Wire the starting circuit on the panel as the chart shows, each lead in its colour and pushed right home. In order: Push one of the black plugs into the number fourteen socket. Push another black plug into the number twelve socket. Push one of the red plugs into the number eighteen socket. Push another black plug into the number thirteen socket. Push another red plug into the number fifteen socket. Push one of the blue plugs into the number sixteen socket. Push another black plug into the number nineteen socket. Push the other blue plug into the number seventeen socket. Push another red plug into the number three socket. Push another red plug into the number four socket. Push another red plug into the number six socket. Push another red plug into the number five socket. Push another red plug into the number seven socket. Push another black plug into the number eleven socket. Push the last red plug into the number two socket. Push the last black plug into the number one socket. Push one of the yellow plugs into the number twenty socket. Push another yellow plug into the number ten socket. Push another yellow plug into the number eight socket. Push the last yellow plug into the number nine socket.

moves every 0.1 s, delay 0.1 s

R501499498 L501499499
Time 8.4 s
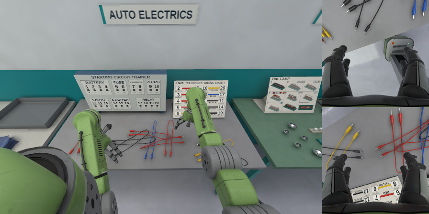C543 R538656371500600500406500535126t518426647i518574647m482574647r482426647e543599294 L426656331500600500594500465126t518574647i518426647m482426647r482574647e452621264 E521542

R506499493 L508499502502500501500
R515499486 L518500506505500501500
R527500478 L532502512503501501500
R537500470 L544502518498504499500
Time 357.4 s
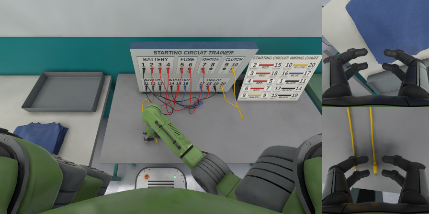C560 R489688307502600493596500529025t519480631i518521631m482521630r482479631e538617254 L337652283503600507410500544033t518525631i518476631m482476631r482524631e407602256 E500560

R500510499t500504497i500490495m500490495r500510495
R501508499t500502500i500496500m500496500r500504500
R501506499t500503501
Rt500499502i500501502m500501502r500499502
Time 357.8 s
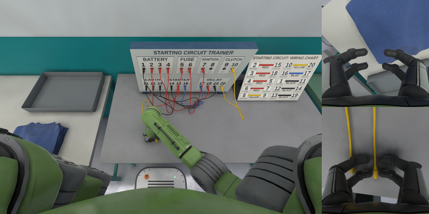C560 R488692307503600493595500532014t519483628i518513628m482514628r482487628e537618254 L337652283503600507410500544033t518525631i518476631m482476631r482524631e407602256 E500560

Rt500505498i500491496m500490495r500510495e502513498
Rt500512494i500481489m500480488r500520488e501513499 Le499499500
R502503499t500517490i500475483m500475482r500525482
Rt500513494i500482489m500477486r500523485
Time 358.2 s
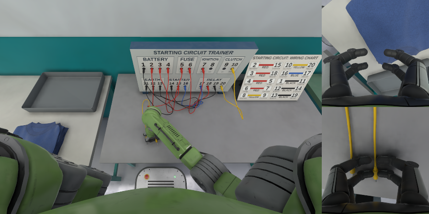C560 R488692307502600493595500532002t519489626i518506625m482511627r482489628e538621254 L337652283503600507410500544033t518525631i518476631m482476631r482524631e407602256 E500560

Rm500477486r500524485
Rt500513493i500481489m500476485r500525484
Rt500514492i500480487m500474483r500527482
Rt500515491i500479486m500474482
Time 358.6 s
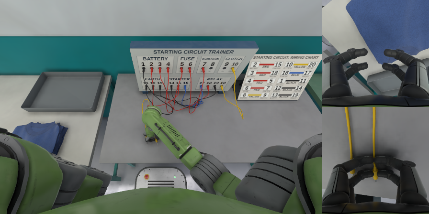C560 R488691307502600493595500532000t519491628i518505626m482510628r482489629e538621254 L337651283503600507410500544033t518525631i518476631m482476631r482524631e407601256 E500560

Ri500479485m500473482r500528481
R502501499t500515490i500478484m500473481r500528480
R502491499
R502478499500499500500t499516489m500472480r500529479
R502460501500492500500i500477483m500472479r500529478
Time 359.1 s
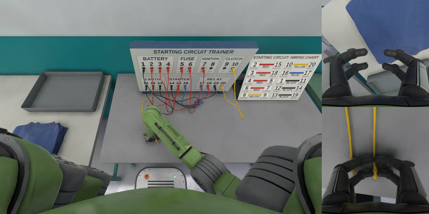C560 R489690307503600493595500532000t519491629i518505628m482510630r482489630e538620254 L337651283503600507410500544033t518525631i518476631m482476631r482524631e407601256 E500560

R506449503500483500500
R516445511500474500500t500517488r500530477
R528449519499468499500m500472478
R536454526499463499500i500476481
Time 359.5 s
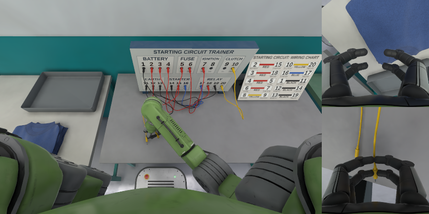C560 R491672309503600494586500551000t518491630i518505628m482510630r482489631e539614253 L337651283503600507410500544033t518525631i518476631m482476631r482524631e407601256 E500560

R540458529500461499500t500517487m500471478
R541462528503460500500
R539464526507460500500t500517486m500470477r500530476
R538465524510460500500
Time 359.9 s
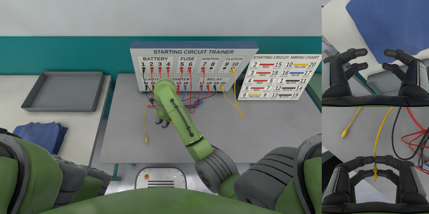C560 R506655320505600498548499588000t518492630i518505629m482510631r482490631e540609256 L337651283503600507410500544033t518525631i518476631m482476631r482524631e407601255 E500560

R537466523512460498500r500531476
R537467523512461495500
R535467523510462493500t501518486i500476481e503502505
R535467524507462491500r500531475e502494511
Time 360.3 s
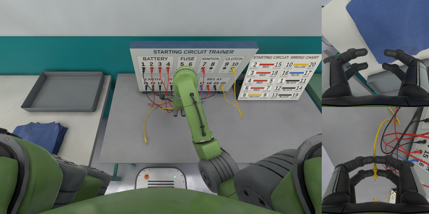C560 R520641331503599516494484599000t518492631i518504629m482510632r482490632e543612256 L336651283503600507410500544033t518525631i518476631m482476631r482524631e407601256 E500560

R535467524504462490500i500476481e502492518
R537469525505462488500m500470475
R540471526506462488500t499516487r500531475e506495520
R543476529501462489500
